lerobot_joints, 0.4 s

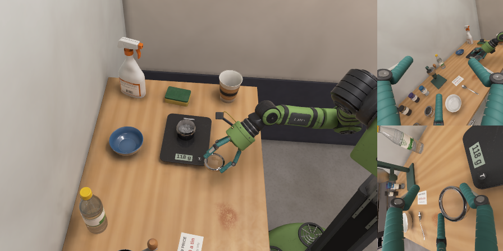R joints -36 0 48 133 -131 54 4, 314 -442 108, 81 -18 -57, -46 -78 -41, 80. L joints 43 24 -4 116 -80 78 -21, 453 54 474, 16 -98 -10, -99 -16 2, 102. Torso joints 887. Camera 838 -26 1120, -43 -44 -79, -75 67 4
{"right_j1.pos": -35.8, "right_j2.pos": 0.3, "right_j3.pos": 47.9, "right_j4.pos": 132.7, "right_j5.pos": -130.8, "right_j6.pos": 53.9, "right_j7.pos": 3.8, "right_grip.pos": 78, "left_j1.pos": 42.9, "left_j2.pos": 24.3, "left_j3.pos": -4.4, "left_j4.pos": 115.8, "left_j5.pos": -80.4, "left_j6.pos": 77.7, "left_j7.pos": -20.6, "left_grip.pos": 100, "t1.pos": 886.6}

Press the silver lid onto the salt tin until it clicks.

{"right_j1.pos": -31.2, "right_j2.pos": 5.1, "right_j3.pos": 59.3, "right_j4.pos": 123.8, "right_j5.pos": -134.8, "right_j6.pos": 54.1, "right_j7.pos": 13.1, "right_grip.pos": 57, "left_j1.pos": 42.8, "left_j2.pos": 24.3, "left_j3.pos": -4.4, "left_j4.pos": 115.8, "left_j5.pos": -80.4, "left_j6.pos": 77.7, "left_j7.pos": -20.6, "left_grip.pos": 100, "t1.pos": 886.9}
